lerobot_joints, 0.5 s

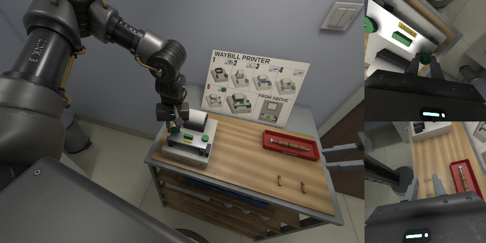R joints 103 57 -108 103 -48 38 -128, 498 -247 200, -9 70 -71, 99 13 0, 36. L joints 114 30 -126 121 -60 7 -156, 456 233 122, 0 0 -100, -47 88 0, 26. Torso joints 732. Base. Camera 121 34 606, 60 29 -75, 44 -90 0
{"right_j1.pos": 103.4, "right_j2.pos": 56.8, "right_j3.pos": -108.0, "right_j4.pos": 103.5, "right_j5.pos": -47.6, "right_j6.pos": 38.2, "right_j7.pos": -128.1, "right_grip.pos": 33, "left_j1.pos": 114.2, "left_j2.pos": 30.2, "left_j3.pos": -126.2, "left_j4.pos": 120.7, "left_j5.pos": -59.6, "left_j6.pos": 6.6, "left_j7.pos": -156.1, "left_grip.pos": 24, "t1.pos": 732.4, "forward.pos": 0.0, "left.pos": 0.0, "turn_left.pos": 0.0}

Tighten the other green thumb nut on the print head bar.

{"right_j1.pos": 103.4, "right_j2.pos": 56.8, "right_j3.pos": -108.0, "right_j4.pos": 103.5, "right_j5.pos": -47.6, "right_j6.pos": 38.2, "right_j7.pos": -128.1, "right_grip.pos": 33, "left_j1.pos": 113.6, "left_j2.pos": 30.5, "left_j3.pos": -125.3, "left_j4.pos": 120.6, "left_j5.pos": -60.4, "left_j6.pos": 6.4, "left_j7.pos": -144.4, "left_grip.pos": 37, "t1.pos": 732.4, "forward.pos": 0.0, "left.pos": 0.0, "turn_left.pos": 0.0}
